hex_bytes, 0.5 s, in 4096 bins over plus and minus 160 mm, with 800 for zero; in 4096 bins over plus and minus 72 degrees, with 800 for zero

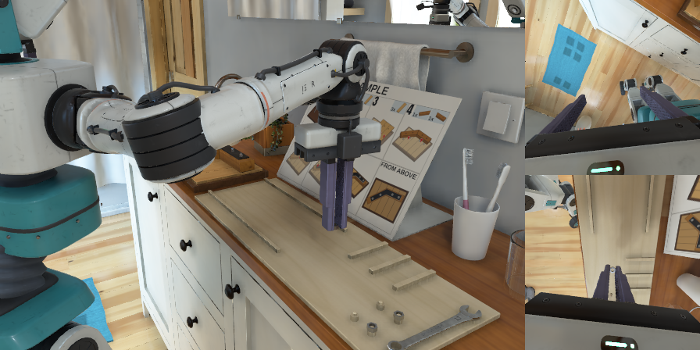R 116 340 670, 1 100 -1, 94 0 34, 12. L -649 216 1182, 0 100 0, 90 0 -43, 128. Base. Camera 439, 0 36 93, 100 1 0

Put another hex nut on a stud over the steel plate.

DC57887F67F98015FAEC9800800800800800800000800800800
